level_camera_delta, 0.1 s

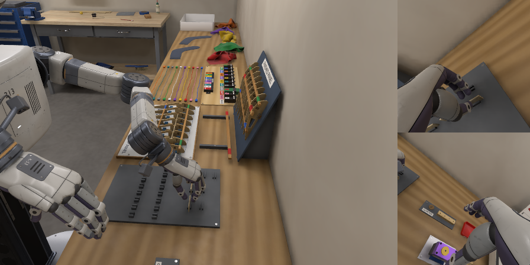R -218 383 327, 0 100 -1, 100 0 -7, 96, tips 15 -12 123, 21 106 124, 4 106 125, -13 107 122, -28 104 102. L -23 603 600, 6 100 0, -100 6 7, 10, tips 15 -35 124, 24 -59 125, 6 -60 126, -10 -41 66, -21 -39 59. Base. Camera 646, 0 54 84, 100 -1 0

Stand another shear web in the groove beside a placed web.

R500500500 L500503500500500500501t500500500i500500500l499500500 B500500500
